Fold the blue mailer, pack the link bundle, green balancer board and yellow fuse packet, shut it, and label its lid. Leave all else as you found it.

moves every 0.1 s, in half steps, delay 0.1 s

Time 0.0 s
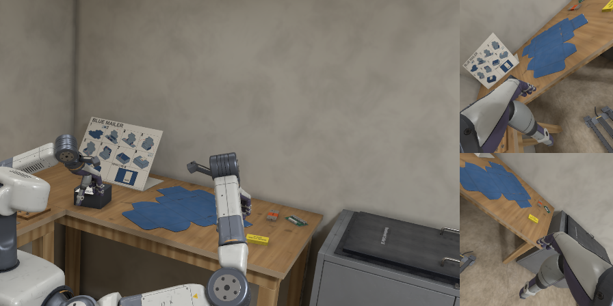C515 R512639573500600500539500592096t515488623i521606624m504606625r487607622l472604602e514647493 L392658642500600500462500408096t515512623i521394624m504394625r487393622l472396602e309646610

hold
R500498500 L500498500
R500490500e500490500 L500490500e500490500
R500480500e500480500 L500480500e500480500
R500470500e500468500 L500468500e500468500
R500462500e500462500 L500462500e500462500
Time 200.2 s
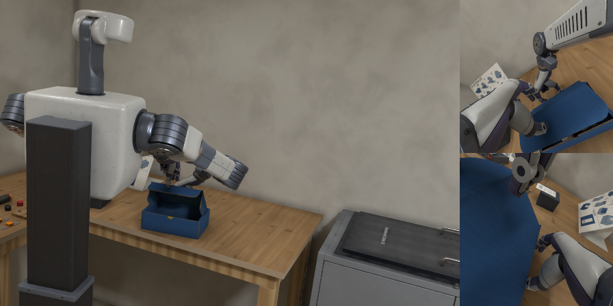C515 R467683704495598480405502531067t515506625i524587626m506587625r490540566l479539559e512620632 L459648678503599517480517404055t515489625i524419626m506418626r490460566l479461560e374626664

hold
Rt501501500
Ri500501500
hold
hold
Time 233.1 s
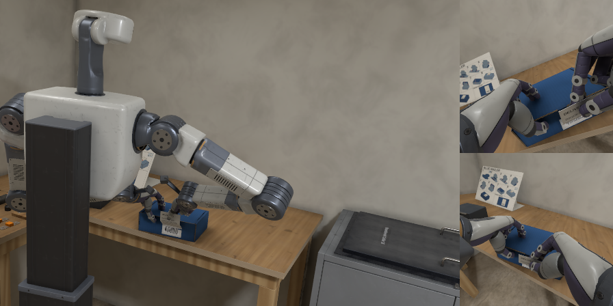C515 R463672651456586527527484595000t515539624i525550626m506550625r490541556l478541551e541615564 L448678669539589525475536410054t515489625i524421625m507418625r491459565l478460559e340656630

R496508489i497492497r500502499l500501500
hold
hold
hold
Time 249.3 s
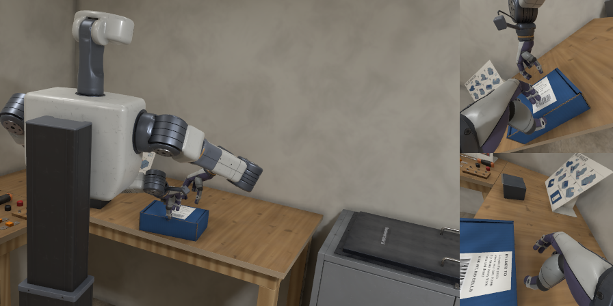C515 R477674706490596475424508564063t515508624i524585625m506586625r490540566l479539559e520617627 L464671662507597524477525406032t515477625i523429625m507430625r490460566l478461559e375645645

R493536483497448511500i500501500 L513500530481500507500t500495500i500505500m500505500e514472529
R491536480495454512500 L516502535480500505500t500495499i500502500m500502500e516464535
R490530476496468509500 L517504537480500505500t501486496i499506498m500506498r500499498l501500498e517458537
R491520473498484504500 L516504535481500507500t500496499i500502500m500502500r500499500l501500500e517460534
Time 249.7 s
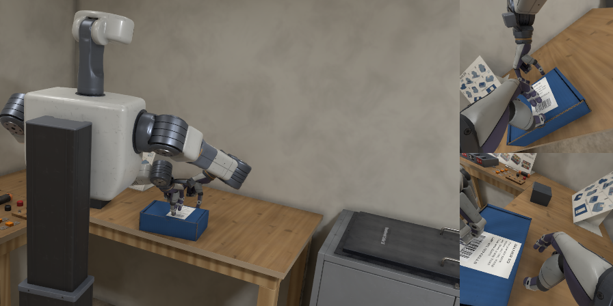C515 R475680703492596471407504538066t515506624i524587625m506588625r490540566l479539559e513619632 L466671667504599512477513404022t515471625i523434625m506435625r490460566l478461559e377641650

R497510479 L510502522t501492498i500505499m500505499r500500498l500500498e513474522
R501502490500498500500 L505500509494500501500t499507502i501499501m500498501r500500501l500500501e503490510
hold
Li500497501
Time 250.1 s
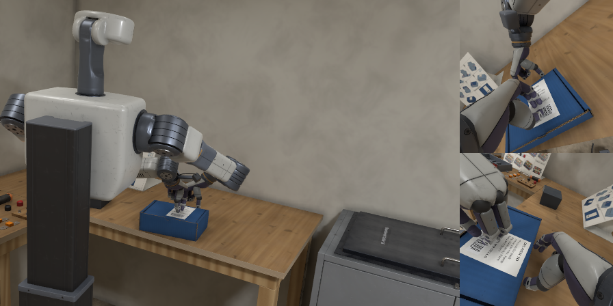C515 R475683699493595470405503531066t515506624i524587625m506588625r490540566l479539559e513620631 L468672671501600503476503403013t515466623i524438625m507437625r490460565l479461559e379635655

Lr500500501
hold
L502502499
L500514500e498492508
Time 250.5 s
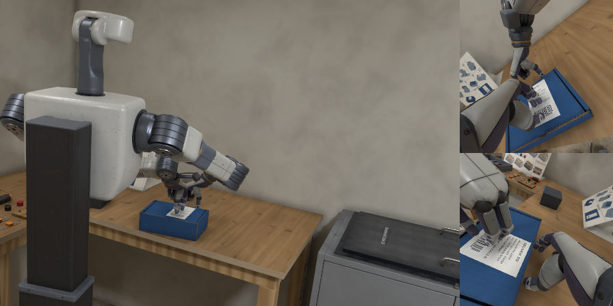C515 R474683699493595470405503530066t515506624i524587625m506588625r490540566l479539559e512620632 L468672671501600503476503403020t515470624i523436626m507436625r490460566l479461559e379635655

L498524504e497484515
L500522516e498474524
L506514526e505468525
R500502500 L511508538498500501500e507472519
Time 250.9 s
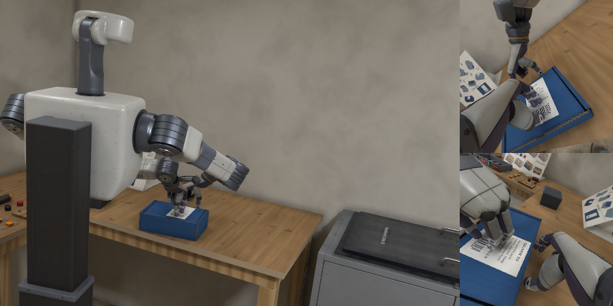C515 R474683699493595470405503531066t515506624i524587625m506588625r490540566l479539559e512620632 L468675672501600503476503403023t514473625i523436626m507436625r490460566l479461559e379630659

L510508545t501496499
L512510548497500502500t502495499
L512510548t502494499
L511508547498500501500e512478512
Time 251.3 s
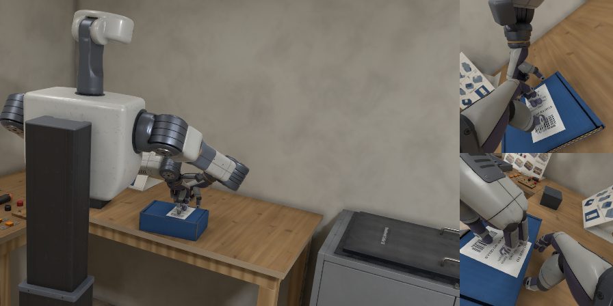C515 R474683699493595470405503531066t515506624i524587625m506588625r490540566l479539559e512620632 L471675680501600501476501403021t514473625i523438625m506436625r490460566l479461559e381627660

L509508543498500501500t501495500i501496501e511468519
L508508533t501495499e508474514
L503510517i501495501m500498501
Li501494501
